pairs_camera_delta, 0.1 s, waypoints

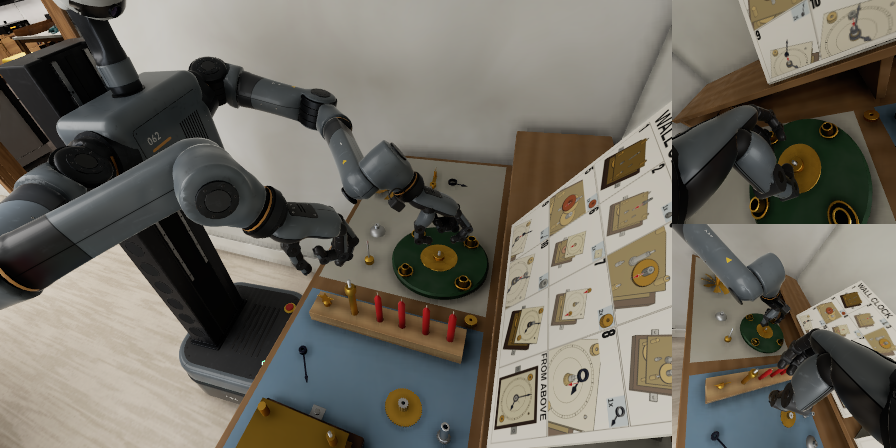R -22 55 549, 13 74 66, 91 -35 22, 34, tips 17 21 124, 26 71 124, 6 72 124, -13 40 66. L 226 39 763, 15 83 54, -99 15 5, 21, tips 17 -21 108, 26 -72 109, 6 -44 74, -13 -40 66. Base. Camera 629, -14 -74 -66

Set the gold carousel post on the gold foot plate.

R: position x=+14 y=+2 z=+24 rotation rx=-0.1 ry=-3.0 rz=-2.8 grip=+2 thumb thumb_x=+0 thumb_y=-1 thumb_z=+0 index index_x=+0 index_y=+2 index_z=+0 middle middle_x=+0 middle_y=+2 middle_z=+0 ring ring_x=+0 ring_y=+0 ring_z=+1 | L: position x=+0 y=+0 z=+0 grip=+1 thumb thumb_x=-1 thumb_y=+0 thumb_z=+0 index index_x=+0 index_y=+0 index_z=+0 middle middle_x=+0 middle_y=+0 middle_z=+0 ring ring_x=+0 ring_y=+0 ring_z=+0
